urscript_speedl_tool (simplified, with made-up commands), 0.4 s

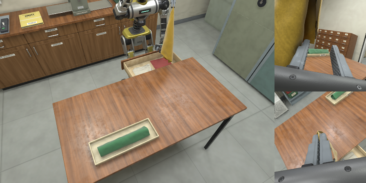R 238 497 1165, -3 64 -76, -100 0 4, 2. L 194 860 1180, -25 -36 -90, -97 0 26, 41. Base. Camera 1845, 0 76 65, 100 -1 0

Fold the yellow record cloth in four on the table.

right: speedl(in_tool([0.000, 0.000, 0.000, 0.00, 0.00, 0.00]), a=5)
right: rq_move(254)
left: speedl(in_tool([0.000, 0.000, 0.000, 0.00, 0.00, 0.00]), a=5)
left: rq_move(161)
set_base([0.000, 0.000, 0.000])
